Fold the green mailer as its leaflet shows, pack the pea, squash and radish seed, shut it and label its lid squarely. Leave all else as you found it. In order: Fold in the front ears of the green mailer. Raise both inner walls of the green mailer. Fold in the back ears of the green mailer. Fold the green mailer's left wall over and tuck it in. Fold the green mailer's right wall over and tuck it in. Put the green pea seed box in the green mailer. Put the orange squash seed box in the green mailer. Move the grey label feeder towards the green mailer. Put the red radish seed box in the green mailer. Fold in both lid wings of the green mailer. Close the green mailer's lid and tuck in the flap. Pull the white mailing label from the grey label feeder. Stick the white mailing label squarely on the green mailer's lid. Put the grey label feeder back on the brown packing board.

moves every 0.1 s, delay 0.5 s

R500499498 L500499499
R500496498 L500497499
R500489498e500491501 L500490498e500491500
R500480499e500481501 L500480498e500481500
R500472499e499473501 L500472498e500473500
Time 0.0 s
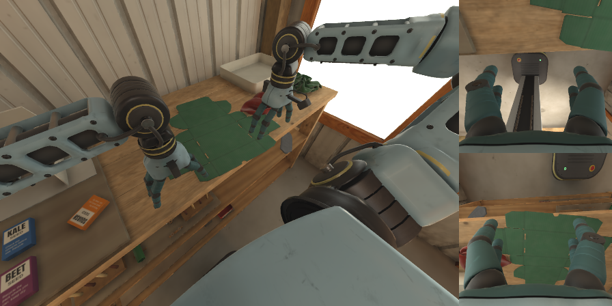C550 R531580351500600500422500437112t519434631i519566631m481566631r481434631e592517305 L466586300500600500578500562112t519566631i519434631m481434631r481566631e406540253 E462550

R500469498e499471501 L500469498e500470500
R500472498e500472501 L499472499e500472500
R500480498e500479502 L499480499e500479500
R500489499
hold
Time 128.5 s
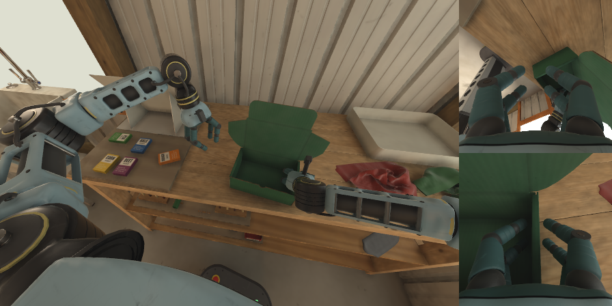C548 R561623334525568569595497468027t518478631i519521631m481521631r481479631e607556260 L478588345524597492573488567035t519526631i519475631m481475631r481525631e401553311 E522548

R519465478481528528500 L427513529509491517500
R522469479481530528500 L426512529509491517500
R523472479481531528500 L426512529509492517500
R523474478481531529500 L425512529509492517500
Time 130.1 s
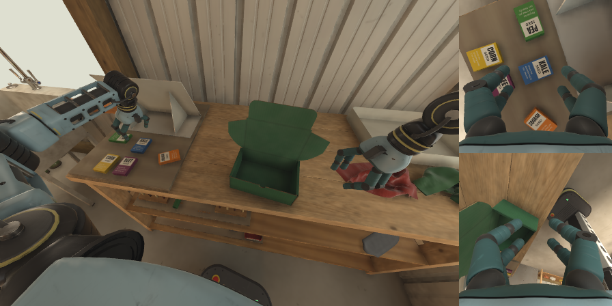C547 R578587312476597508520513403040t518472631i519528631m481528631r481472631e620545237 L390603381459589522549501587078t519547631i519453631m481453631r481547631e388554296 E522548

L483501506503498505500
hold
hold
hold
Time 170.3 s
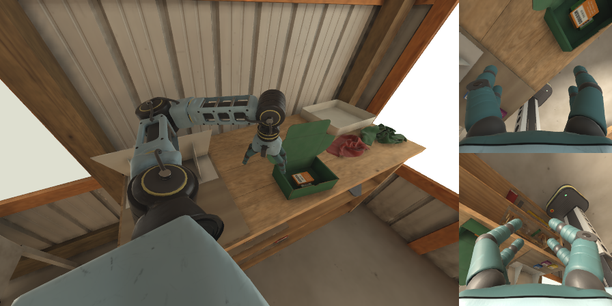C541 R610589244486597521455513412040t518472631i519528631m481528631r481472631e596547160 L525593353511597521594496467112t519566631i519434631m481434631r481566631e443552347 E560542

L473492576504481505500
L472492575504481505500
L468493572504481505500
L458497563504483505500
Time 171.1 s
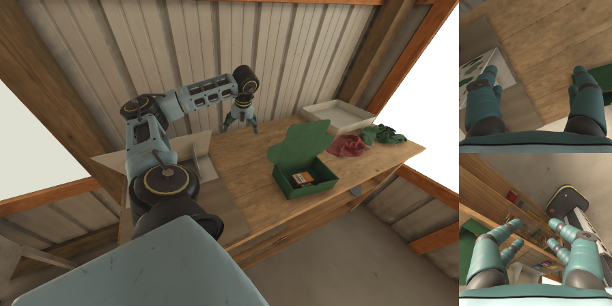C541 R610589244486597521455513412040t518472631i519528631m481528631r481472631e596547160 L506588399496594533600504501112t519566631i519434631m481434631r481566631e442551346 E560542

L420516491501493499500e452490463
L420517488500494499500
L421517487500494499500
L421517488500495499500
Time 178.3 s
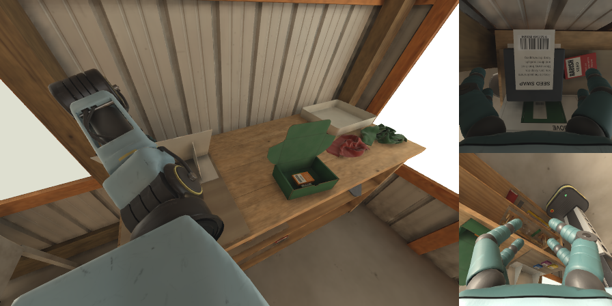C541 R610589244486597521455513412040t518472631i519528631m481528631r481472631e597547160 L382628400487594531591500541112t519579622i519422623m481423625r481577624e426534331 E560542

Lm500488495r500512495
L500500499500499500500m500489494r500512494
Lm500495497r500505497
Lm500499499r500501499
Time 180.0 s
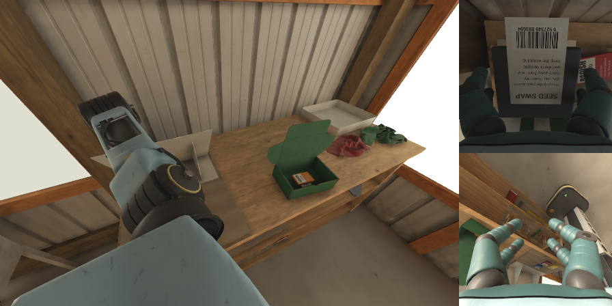C541 R610589244486597521455513411040t518472631i519528631m481528631r481472631e597547160 L381637401489596524591500542112t519578624i519422624m481422623r481578624e427545335 E560542

Lt500491503i500515505m500519507r500482506
Lt500479506i500535508m500539510r500464508
Lt500469506i500549506m500552508r500451507
Lm500550508
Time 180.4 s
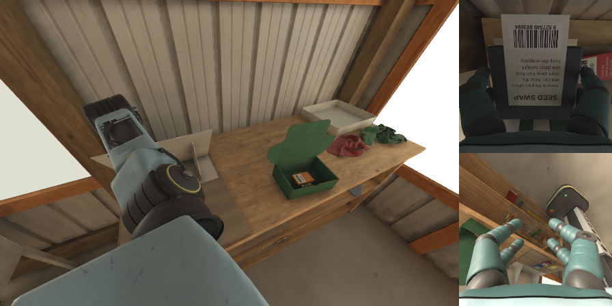C541 R610589244486597521455513412040t518472631i519528631m481528631r481472631e597547160 L381637401489597523591500542112t519569629i519429628m481424625r481574627e427546336 E560542

Lm500548508
hold
hold
hold
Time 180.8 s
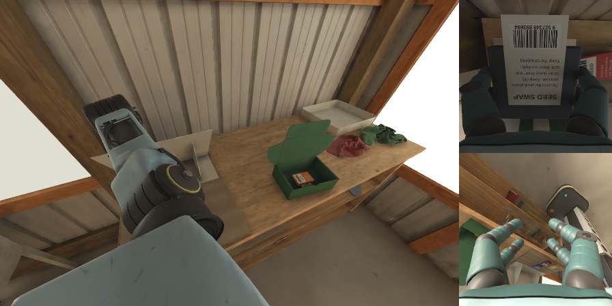C541 R610589245486597521455513412040t518472631i519528631m481528631r481472631e597547160 L381637401489597523591500542112t519566630i519431629m481427626r481570628e427546336 E560542

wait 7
L499498499
L499495499
L499492499
L499490499
L499489500m500549507r500455506
hold
L499490499
Lt500471505i500547505m500547507r500453506
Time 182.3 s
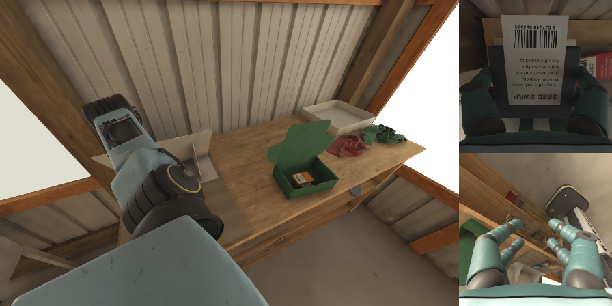C541 R610589244486597521455512411040t518472631i519528631m481528631r481472631e597547160 L381637401489597523591500542112t519566630i519431629m481427626r481570628e427545335 E560542

L500490496
hold
hold
L501484496
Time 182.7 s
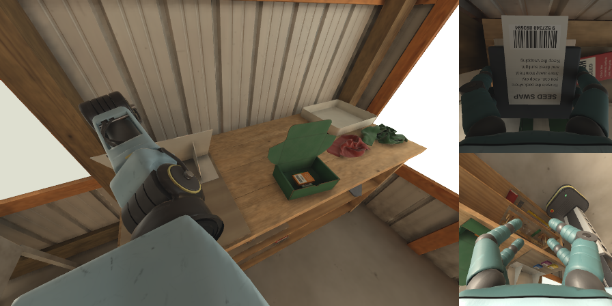C542 R611589244486597521455512411040t518472631i519528631m481528631r481472631e598547159 L382636400489597523591500542112t519566630i519431629m481427626r481570628e428544334 E560542

L502479496
L502473496
L502471496
L502465495
L502467495
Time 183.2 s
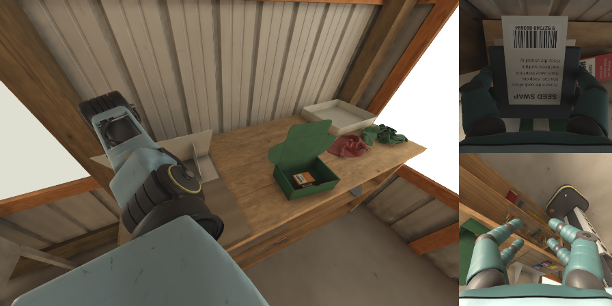C542 R611589244486597521455512411040t518472631i519528631m481528631r481472631e598547158 L382636400489597523591500542112t519566630i519431629m481427626r481570628e428543333 E560542

L502471496
L502479496
hold
hold
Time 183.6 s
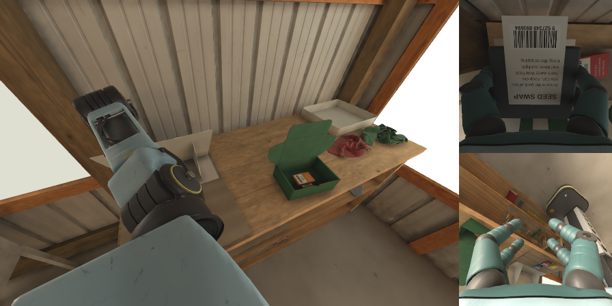C542 R611589244486597521455512411040t518472631i519528631m481528631r481472631e598547158 L382631400489597523591500542112t519566630i519431629m481427626r481570628e428538332 E560542

hold
hold
hold
hold
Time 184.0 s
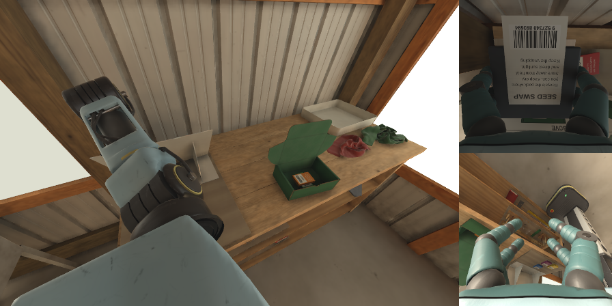C542 R611589244486597521455512411040t518472631i519528631m481528631r481472631e598547158 L382625400489597523591500542112t519566630i519431629m481427626r481570628e428535331 E560542

Le497501497
Le491503492
Le485506486
Le481509483
Le480512482
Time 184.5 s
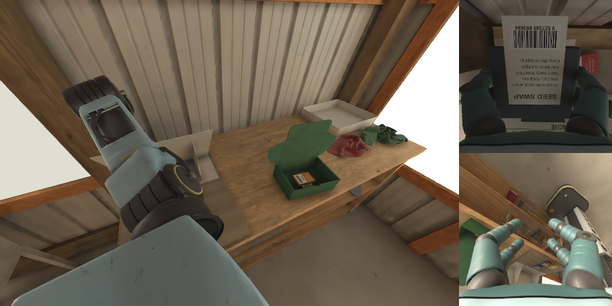C542 R611589244486597521455512411040t518472631i519528631m481528631r481472631e598547158 L382625400489597523591500542112t519566630i519431629m481427626r481570628e428535331 E560542

Le480515482
Le482517482
L510492500e488513487
L522492505
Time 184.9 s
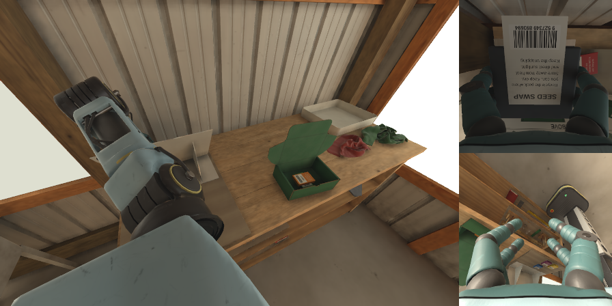C542 R611589244486597521455512411040t518472631i519528631m481528631r481472631e598547158 L382625400489597523591500542112t519566630i519431629m481427626r481570628e424536327 E560542

L537492511
L547491516
L555491519
L559490521
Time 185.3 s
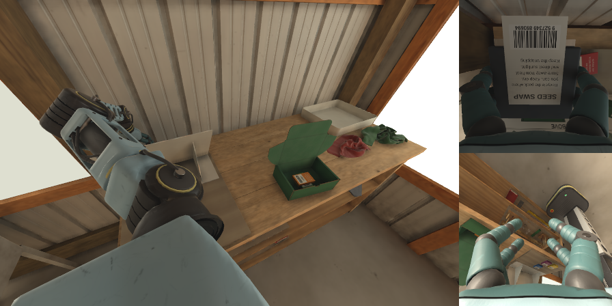C542 R611589244486597521455512411040t518472631i519528631m481528631r481472631e598547158 L383625400489597523591500542112t519566630i519431629m481427626r481570628e418541322 E560542

L563490522
L565489522e517499518
L566488523e517504519
L567488523
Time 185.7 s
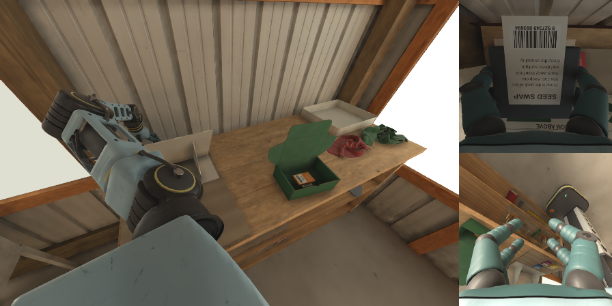C542 R611589244486597521455512411040t518472631i519528631m481528631r481472631e598547158 L396625406489597523591501542112t519566630i519431629m481427626r481570628e420539324 E560542

L567488523
L567488523
L566488523
L566488523
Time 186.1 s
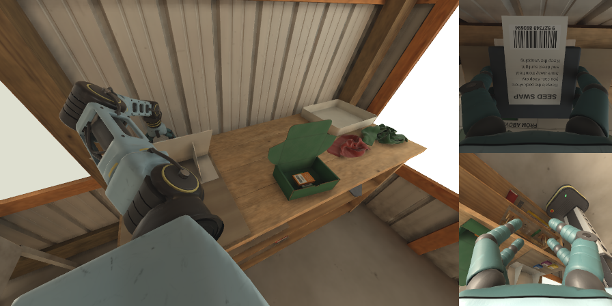C542 R611589244486597521455512411040t518472631i519528631m481528631r481472631e597547158 L413624413488597523591501542112t519566630i519431629m481427626r481570628e425538330 E560542

L565487522
L564487520
L563486519
L562485518
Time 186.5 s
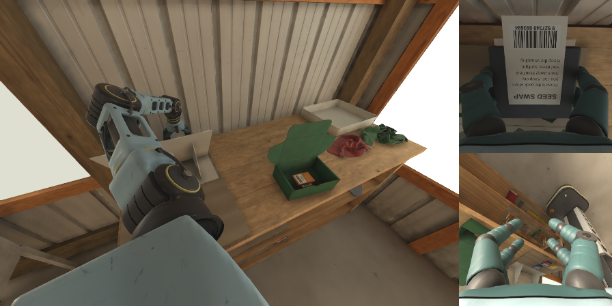C542 R610589243486597521455512411040t518472631i519528631m481528631r481472631e597547158 L433623422488597523591501542112t519566630i519431629m481427626r481570628e432542337 E560542

L562485515
L563485512501499499500
L564487504501496499500
L565489495501492499500e544511511
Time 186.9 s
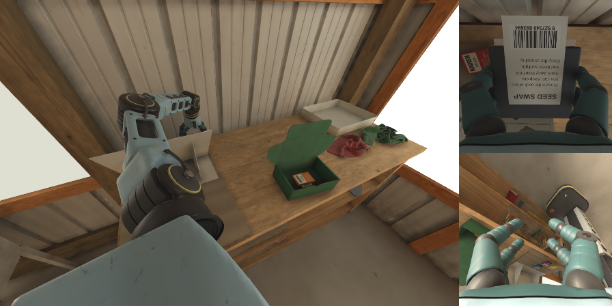C542 R610589243486597521455512411040t518472631i519528631m481528631r481472631e597547158 L452622430488597523591501542112t519566630i519431629m481427626r481570628e440551343 E560542

L563492483501487499500e532510506
L559495472501483500500e521507503
L551497464501479500500e513507502
L544499460501476500500e509505501
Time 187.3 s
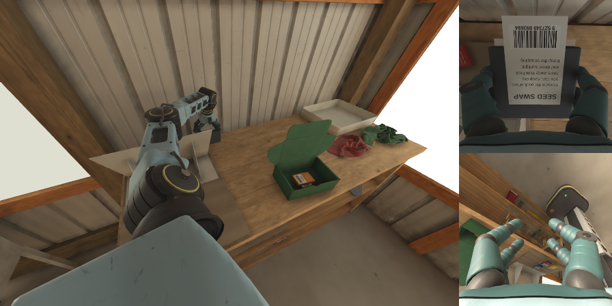C542 R610589243486597521455512411040t518472631i519528631m481528631r481472631e596547157 L472621435488597522590501544112t519566630i519431629m481427626r481570628e453561348 E560542

L536499460500474499500e508504501
L530499460500474499500e507504501
L524499462500474499500e506504501
L520499463500474500500e506504500
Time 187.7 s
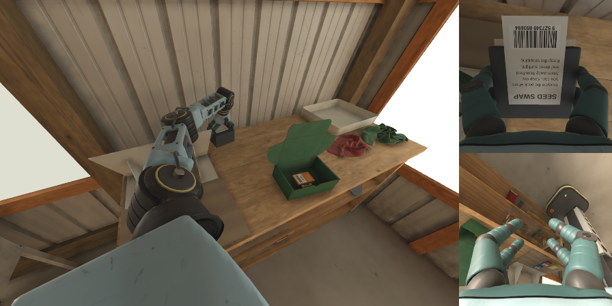C542 R610589243486597521455512411040t518472631i519528631m481528631r481472631e596547157 L488621430485597521582501557112t519566630i519431629m481427626r481570628e460563350 E560542

L517498464499473500500e508502501
L515497466499473499500e507501501
L513497469499473499500e508502501
L511497472500473500500e509503501
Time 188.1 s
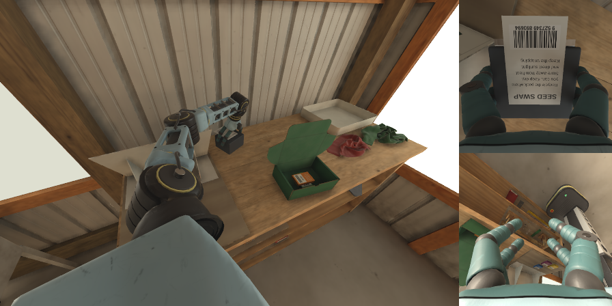C542 R610589243486597521455512411040t518472631i519528631m481528631r481472631e596546158 L499624419479596516560500580112t519566630i519431629m481427626r481570628e461565350 E560542

L510497475500474500500e509504500
L508497478500474500500e509504500
L507496480499474499500e509504500
L506496482499473499500e510504500
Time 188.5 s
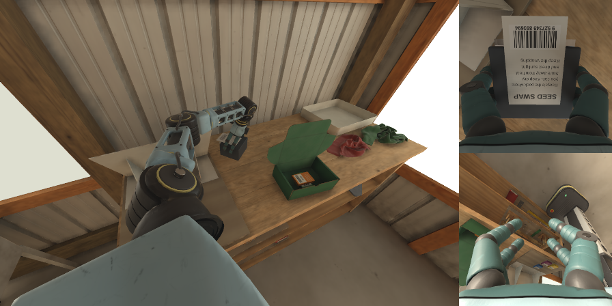C542 R610589243486597521455512411040t518472631i519528631m481528631r481472631e596547158 L503626411476597510538500592112t519566630i519431629m481427626r481570628e461565350 E560542

L505495484499473499500e510504500
L503495486500473500500e509503500
L502495487500474500500e508504500
L501496488500474500500e507503500
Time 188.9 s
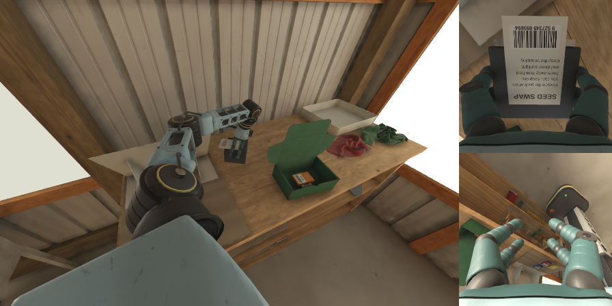C542 R610589243486597521455512411040t518472631i519528631m481528631r481472631e596547158 L506627404474596503511500599112t519566630i519431629m481427626r481570628e463567350 E560542

L501495489500474500500e506502500
L500496490500474500500e506502500
L500495491500474500500e505501500
L500495492500474500500e504501499
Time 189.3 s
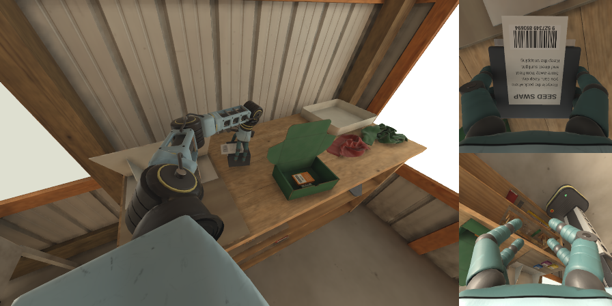C542 R610589243486597521455512411040t518472631i519528631m481528631r481472631e596547158 L507629400475597494479500598112t519566630i519431629m481427626r481570628e465568350 E560542

L499495493500473499500e503501500
L499495493500473499500e502501500
L498495494500473499500e502500501
L498496495500474500500
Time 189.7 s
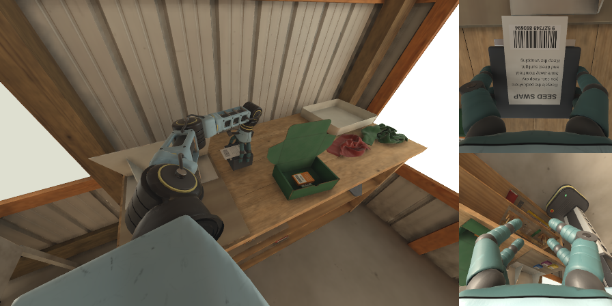C542 R610589243486597521455512411040t518472631i519528631m481528631r481472631e596547158 L507630398477597488456500590112t519566630i519431629m481427626r481570628e465569350 E560542

L497496495500474500500
L497496495500474500500
L497496496501474500500
L497496496501473500500
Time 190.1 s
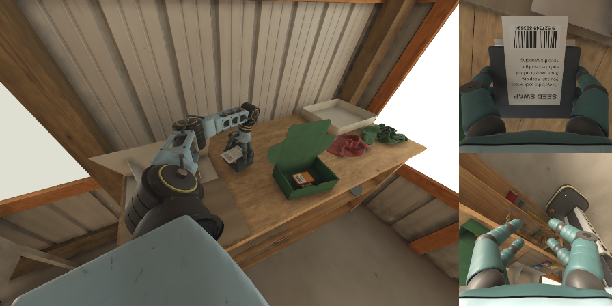C542 R610589243486597521455512411040t518472631i519528631m481528631r481472631e596547158 L507631397481597482432500573112t519566630i519431629m481427626r481570628e465569350 E560542

L498497496501473499500
L498498497500473499500
L499498497500474499500
L498498497500474500500
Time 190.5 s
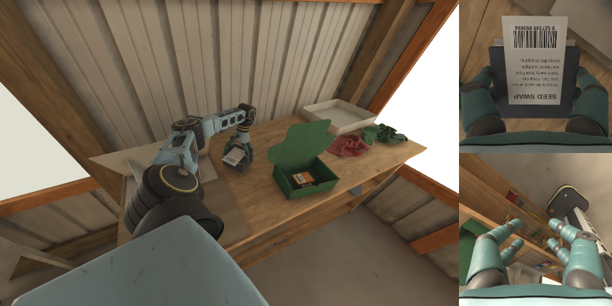C542 R610589243486597521455512411040t518472631i519528631m481528631r481472631e596547158 L507633396487596477412500548112t519566630i519431629m481427626r481570628e464569350 E560542

L498498497500474500500
L498498497500474500500
L498500498501478500500
L499502498501484500500
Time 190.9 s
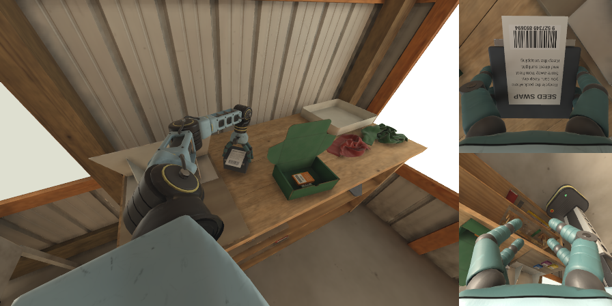C542 R610589243486597521455512411040t518472631i519528631m481528631r481472631e596547158 L507635396495596474402500521112t519566630i519431629m481427626r481570628e462570349 E560542

L498504498501490500500
L498510497t500474505i500542506m500543508r500458507
L498508497t500489504i500519506m500519507r500482506
Lt500501500i500499500m500499500r500501500
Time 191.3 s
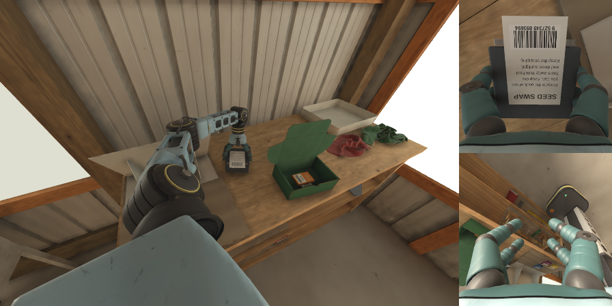C542 R610589244486597521455512411040t518472631i519528631m481528631r481472631e596547158 L506637396500596473400500497112t519566630i519431629m481427626r481570628e460570349 E560542

Lt500502500i500498498m500498498r500502498
Lt500504499i500496497m500496497r500504497
L498502499500500500500t500514492i500489493m500489493r500511493
Lt500513491i500490494m500490494r500513492
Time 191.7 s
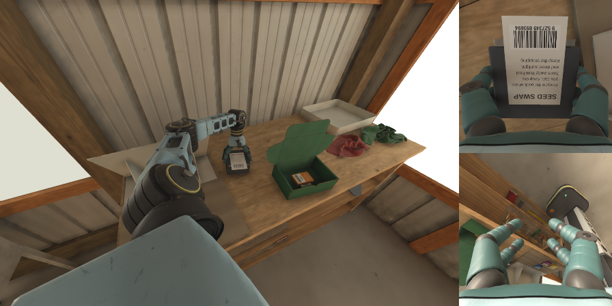C541 R609590244486597521455513412040t518472631i519528631m481528631r481472631e595547160 L506640397503597475401500488112t519567630i519430628m481426626r481571628e459571350 E560542

Lt500507495i500496498m500496498r500507496
Lt500500499m500503502r500499501
Lt500498501m500505503r500495503
Lt500498501
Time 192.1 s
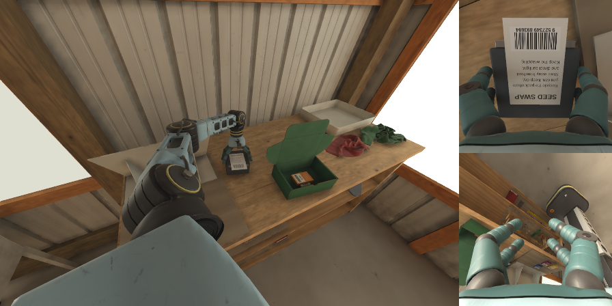C541 R609590244486597521455513412040t518472631i519528631m481528631r481472631e595547160 L506640397503597475401500488112t519574627i519425625m481421623r481576624e459571351 E560542

L497502499r500498501
hold
hold
hold
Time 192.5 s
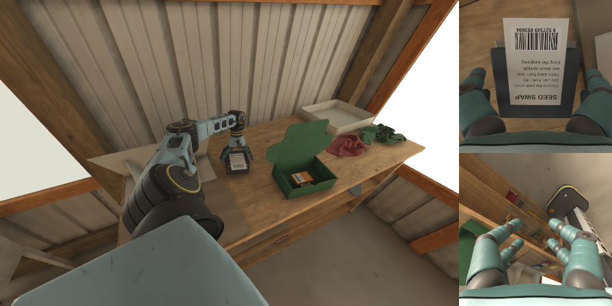C541 R609590244486597521455513412040t518472631i519528631m481528631r481472631e595547160 L506640397503597475401500488112t519580622i519421623m481419622r481581622e459571351 E560542

hold
L497482500499501500500
L497462501500504500500t500496503i500506504m500505504r500495504
L497444505500515500500t500490507i500512507m500511507r500489507
L497436509502529500500t500490507i500512507m500512507r500488507
L497440512502544500500t500489505i500511505m500512505r500488505
L495448516502553500500t500487503i500510503m500511503r500489503
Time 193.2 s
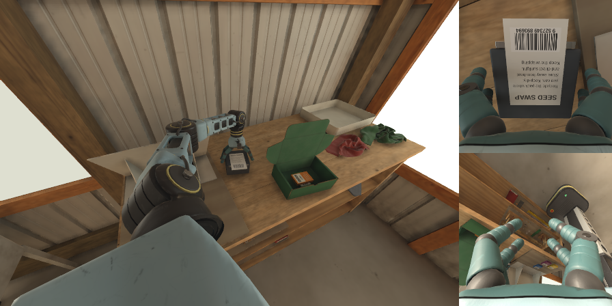C541 R609589244486597521455513412040t518472631i519528631m481528631r481472631e595547160 L506639397503597475401500488112t519579623i519421623m481421623r481579623e459571351 E560542

L492460520501559501500t500489501i500513501m500511501r500490501
L487469524501561502500t500487500i500512500m500513500r500487500
L483477526500563502500t500489500i500511500m500512500r500488500
L480482528500563503500t500497501i500504501m500505501r500494501
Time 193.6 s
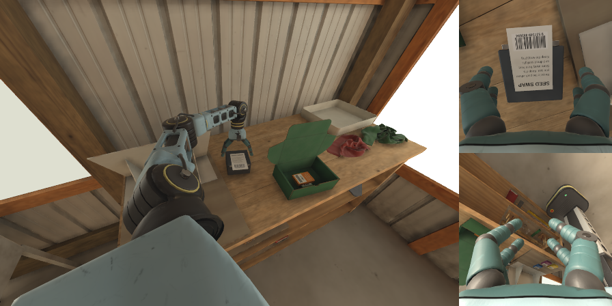C541 R610589244486597521455513411040t518472631i519528631m481528631r481472631e597547160 L506622399498597476401500511112t519568630i519433630m481433630r481568630e461566351 E560542

L478486530500563504500t500487501i500520501m500520501r500479501
L475489530500563504500t500497500i500504500m500505500r500495500
L471491529500563505500t500487499i500519499m500520499r500480499
L465493528500563505500t500504499i500494499m500494499r500506499
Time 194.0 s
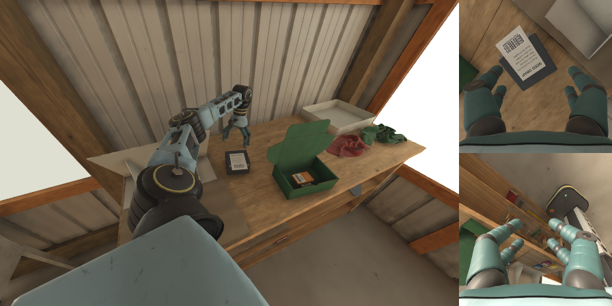C541 R610589244486597521455513411040t518472631i519528631m481528631r481472631e596547160 L503612405486597482420500561091t519553631i519446631m481445631r481555631e467563352 E560542

L455495524501562505500i500493499
L445498520502561505500
L435500513503558505500
L429502507503554505500
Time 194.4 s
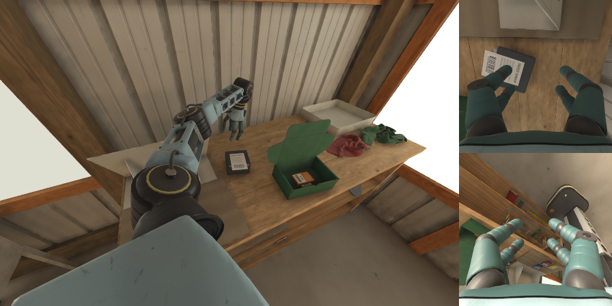C541 R610589244486597521455513412040t518472631i519528631m481528631r481472631e596547160 L495608416474596496482499598068t519543632i519459632m481460632r481540632e468560353 E560542

L425502501503548505500
L424502497503542504500t500506500i500494500m500493500r500507500
L423503494503533503500t500514500i500485500m500485500r500515500e448468465
L423503491502524502500t500513500
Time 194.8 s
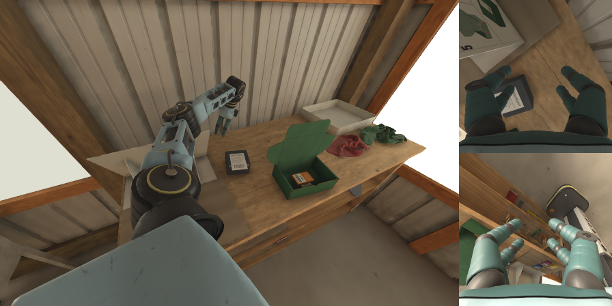C541 R610589244486597521455513411040t518472631i519528631m481528631r481472631e596547159 L483607423472595512538499593078t519548631i519453631m481453631r481546631e453558350 E560542

L423503487502515502500
L423504484
L423503482
L424503482501501501500
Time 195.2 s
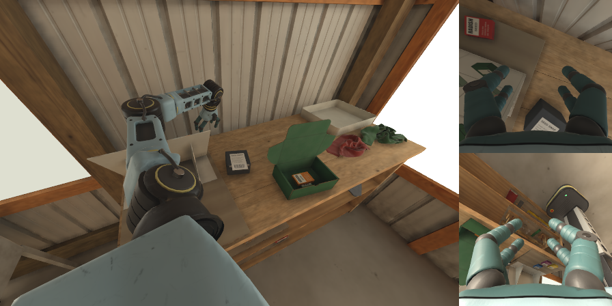C541 R610589244486597521455513411040t518472631i519528631m481528631r481472631e597547160 L461608424478593529578499562086t519552631i519449631m481449631r481551631e434547341 E560542

L428503483
L435503484502500501500e483498478
L450502487e487501483
L466501491
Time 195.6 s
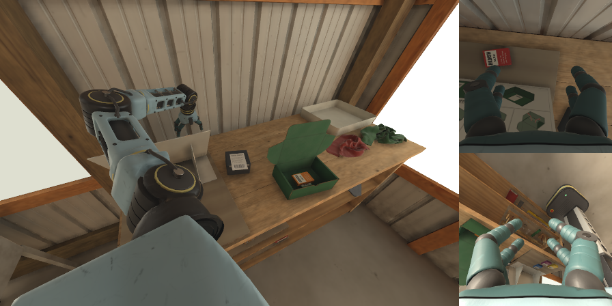C541 R610589244486597521455513411040t518472631i519528631m481528631r481472631e597547160 L435610420482592534588500548109t519562631i519437631m481437631r481562631e423540330 E560542

L481500494
hold
hold
hold
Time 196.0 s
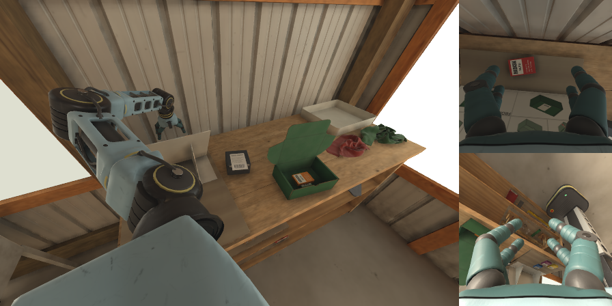C541 R610589244486597521455513411040t518472631i519528631m481528631r481472631e597547160 L415611416481592536588500547109t519562631i519437631m481437631r481562631e418539323 E560542

hold
hold
hold
Le506489504
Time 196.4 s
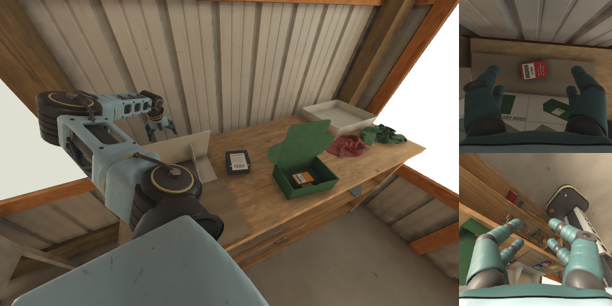C541 R610589245486597521455513411040t518472631i519528631m481528631r481472631e597547160 L410611415481591536588500547109t519562631i519437631m481437631r481562631e417539322 E560542

Le513477508
Le519469511
Le524467514
Le526469514
Le528472515
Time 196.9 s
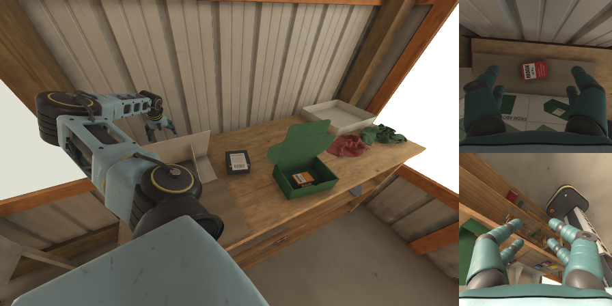C541 R610589244486597521455513412040t518472631i519528631m481528631r481472631e597547160 L410611415481591536588500547109t519562631i519437631m481437631r481562631e417538322 E560542

Le529476515
Le529479515
Le529483515
Le529486515
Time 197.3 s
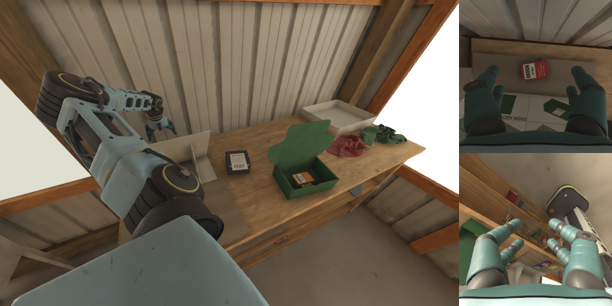C541 R610589244486597521455513411040t518472631i519528631m481528631r481472631e597547160 L410611415481591536588500547109t519562631i519437631m481437631r481562631e423529325 E560542

Le527489513
hold
hold
hold
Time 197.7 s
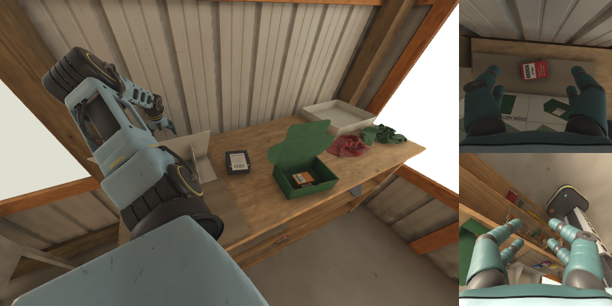C541 R610589244486597521455513412040t518472631i519528631m481528631r481472631e597547160 L410612415481591536588500547109t519562631i519437631m481437631r481562631e432522330 E560542

hold
hold
hold
L497515502500499500500t500499500i500501500m500501500r500498500
